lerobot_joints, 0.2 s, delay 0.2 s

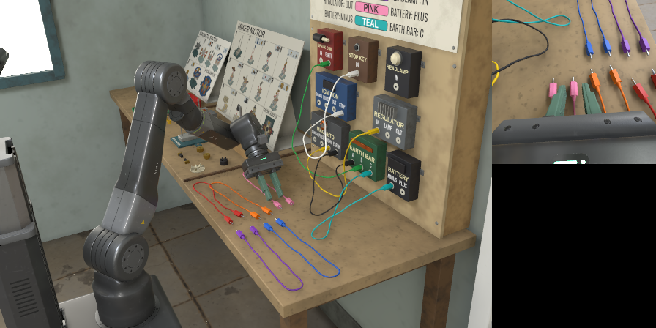R joints -32 39 86 -38 84 135, 534 74 834, 1 -71 -70, -100 -2 0, 26. Torso joints 261. Base. Camera -46 -1096 1541, 36 83 -42, 91 -42 -6
{"j1.pos": -31.9, "j2.pos": 39.1, "j3.pos": 85.9, "j4.pos": -37.9, "j5.pos": 83.8, "j6.pos": 134.7, "grip.pos": 24, "t1.pos": 261.1, "forward.pos": 0.0, "left.pos": 0.0, "turn_left.pos": 0.0}

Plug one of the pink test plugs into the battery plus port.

{"j1.pos": -31.1, "j2.pos": 40.3, "j3.pos": 87.1, "j4.pos": -38.4, "j5.pos": 81.6, "j6.pos": 135.9, "grip.pos": 24, "t1.pos": 261.1, "forward.pos": 0.0, "left.pos": 0.0, "turn_left.pos": 0.0}
